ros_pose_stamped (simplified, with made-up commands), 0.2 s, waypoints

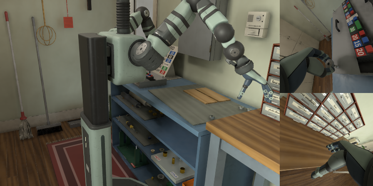R 343 -537 248, 0 0 -100, 77 -64 0, 81, tips 13 -10 103, 18 89 104, 3 90 105, -11 90 102. L 382 410 98, 0 0 -100, 54 -84 0, 20, tips 13 -22 104, 20 -55 105, 6 -55 105, -9 -36 47. Base. Camera -446 -1083 566, 45 83 -33, 88 -48 1
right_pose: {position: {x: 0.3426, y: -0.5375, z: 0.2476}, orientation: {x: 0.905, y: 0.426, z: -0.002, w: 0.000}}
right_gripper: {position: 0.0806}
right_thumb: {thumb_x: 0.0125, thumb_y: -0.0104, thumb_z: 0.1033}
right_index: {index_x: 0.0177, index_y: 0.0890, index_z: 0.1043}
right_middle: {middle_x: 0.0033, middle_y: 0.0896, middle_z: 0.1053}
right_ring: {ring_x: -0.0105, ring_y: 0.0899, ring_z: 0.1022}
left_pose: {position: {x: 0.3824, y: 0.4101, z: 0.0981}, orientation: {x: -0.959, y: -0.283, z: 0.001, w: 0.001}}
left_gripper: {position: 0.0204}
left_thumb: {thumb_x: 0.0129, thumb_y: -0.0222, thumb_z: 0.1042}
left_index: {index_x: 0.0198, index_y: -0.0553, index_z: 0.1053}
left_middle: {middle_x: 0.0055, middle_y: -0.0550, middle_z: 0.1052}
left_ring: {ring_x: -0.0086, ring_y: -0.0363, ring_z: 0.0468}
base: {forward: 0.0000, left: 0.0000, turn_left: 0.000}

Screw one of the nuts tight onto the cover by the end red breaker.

left_pose: {position: {x: 0.3811, y: 0.4099, z: 0.0938}, orientation: {x: -0.959, y: -0.283, z: 0.001, w: 0.000}}
left_gripper: {position: 0.0059}
left_thumb: {thumb_x: 0.0149, thumb_y: -0.0412, thumb_z: 0.0982}
left_index: {index_x: 0.0183, index_y: -0.0455, index_z: 0.1024}
left_middle: {middle_x: 0.0050, middle_y: -0.0456, middle_z: 0.1017}
left_ring: {ring_x: -0.0086, ring_y: -0.0362, ring_z: 0.0470}
base: {forward: 0.0000, left: 0.0001, turn_left: 0.000}
